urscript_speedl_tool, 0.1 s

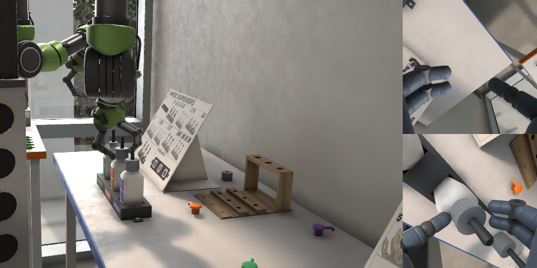R -201 336 1269, 39 92 -7, 89 -40 -20, 46, tips 0 -32 129, 12 30 130, -12 31 130. L -406 222 1617, 0 100 0, -90 0 43, 45, tips 0 32 130, 12 -31 131, -12 -31 131. Base. Camera 464, 1 20 98, 100 -5 0

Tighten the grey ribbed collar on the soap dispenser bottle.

speedl(in_tool([0.000, 0.000, 0.000, 0.03, 0.82, -1.91]), a=5) # right
rq_move(161) # right
set_thumb([0.000, 0.000, 0.000]) # right
set_index([0.000, 0.000, 0.000]) # right
set_middle([0.000, 0.000, 0.000]) # right
speedl(in_tool([0.000, 0.000, 0.000, 0.00, 0.00, 0.00]), a=5) # left
rq_move(164) # left
set_thumb([0.000, 0.000, 0.000]) # left
set_index([0.000, 0.000, 0.000]) # left
set_middle([0.000, 0.000, 0.000]) # left
set_base([0.000, 0.000, 0.00])
